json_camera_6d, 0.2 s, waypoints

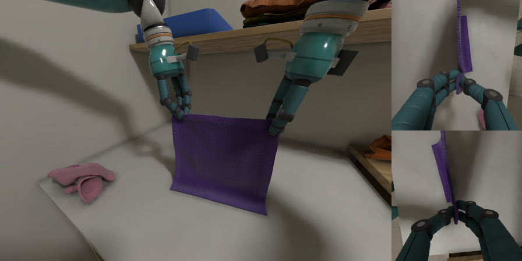R 159 -11 261, -12 84 54, 47 -43 77, 0, tips 0 -9 146, 12 5 147, -12 5 148. L -39 -48 338, 24 90 35, -46 43 -78, 0, tips 0 9 146, 12 -3 147, -12 -3 148. Base. Head 26 24. Camera 1073, 0 -91 -41
{"right": {"position": [0.159, -0.011, 0.261], "rotation": [-0.873, -0.344, 0.347, 0.474, -0.427, 0.770], "gripper": 0.000, "thumb": [0.000, -0.009, 0.146], "index": [0.012, 0.005, 0.147], "middle": [-0.012, 0.005, 0.148]}, "left": {"position": [-0.039, -0.048, 0.338], "rotation": [0.855, -0.030, -0.518, -0.458, 0.426, -0.780], "gripper": 0.000, "thumb": [0.000, 0.009, 0.146], "index": [0.012, -0.003, 0.147], "middle": [-0.012, -0.003, 0.148]}, "base": [0.000, 0.000, 0.000], "head": [0.450, 0.421]}

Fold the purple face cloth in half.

{"right": {"position": [0.165, -0.003, 0.277], "rotation": [-0.872, -0.345, 0.347, 0.475, -0.429, 0.769], "gripper": 0.000, "thumb": [0.000, 0.005, 0.141], "index": [0.012, -0.005, 0.143], "middle": [-0.012, -0.006, 0.143]}, "left": {"position": [-0.033, -0.041, 0.355], "rotation": [0.855, -0.030, -0.518, -0.457, 0.428, -0.779], "gripper": 0.000, "thumb": [0.000, -0.004, 0.141], "index": [0.012, 0.006, 0.143], "middle": [-0.012, 0.007, 0.143]}, "base": [0.000, 0.000, 0.000], "head": [0.450, 0.421]}
